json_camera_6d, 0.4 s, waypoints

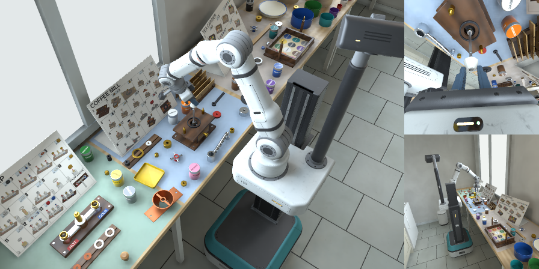R -35 -151 1630, 45 38 81, -41 -71 57, 24. Base. Camera 1410, 0 -62 -78
{"arm": {"position": [-0.035, -0.151, 1.630], "rotation": [-0.792, 0.588, 0.164, -0.411, -0.712, 0.569], "gripper": 0.024}, "base": [0.000, 0.000, 0.000]}

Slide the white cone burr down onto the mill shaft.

{"arm": {"position": [-0.035, -0.113, 1.677], "rotation": [-0.792, 0.588, 0.165, -0.411, -0.713, 0.568], "gripper": 0.024}, "base": [0.000, 0.000, 0.000]}
